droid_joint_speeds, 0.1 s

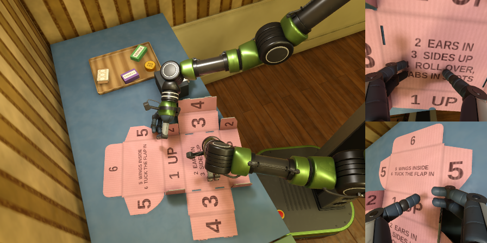R joints 1 31 47 69 -76 53, 707 -77 52, 41 42 -81, 20 -91 -37, 20, tips 0 -19 129, 12 18 130, -12 18 131. L joints -14 11 82 39 -83 104, 523 39 19, 0 0 -100, 2 -100 0, 69, tips 0 42 145, 12 -46 146, -12 -44 146. Torso joints 639. Base. Camera 624 395 921, -2 -52 -86, -100 8 -3

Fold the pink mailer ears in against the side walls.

[-0.02, -0.27, 0.59, -0.07, -0.10, 0.31, 0.85, 0.000, 0.000, 0.000, 0.000, 0.000, 0.000, 0.000, 0.000, 0.000, 0.00, 0.00, 0.01, 0.00, 0.00, 0.00, 0.41, 0.000, 0.000, 0.000, 0.000, 0.000, 0.000, 0.000, 0.000, 0.000, 0.000, 0.000, 0.000, 0.00]
